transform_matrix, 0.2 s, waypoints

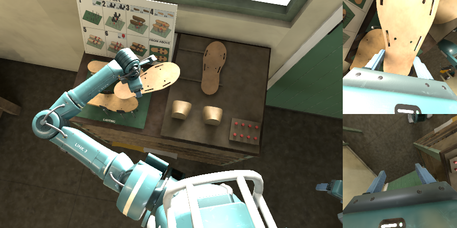R 327 -362 1038, 0 -1 -100, 0 100 -1, 80. L 352 446 1021, 0 0 -100, -69 -72 0, 78. Base. Camera 97 150 1951, 23 12 -97, 48 -88 0
right matrix: -1.000 0.002 0.000 0.327 0.002 1.000 -0.011 -0.362 0.000 -0.011 -1.000 1.038; gripper: 0.080
left matrix: 0.724 -0.690 0.003 0.352 -0.690 -0.724 0.000 0.446 0.002 -0.002 -1.000 1.021; gripper: 0.078
base: 0.000 0.000 0.000

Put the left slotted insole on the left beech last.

right matrix: -1.000 0.001 0.000 0.327 0.001 1.000 -0.011 -0.362 0.000 -0.011 -1.000 1.038
left matrix: 0.607 -0.794 0.003 0.319 -0.794 -0.607 0.000 0.489 0.002 -0.002 -1.000 1.022; gripper: 0.068
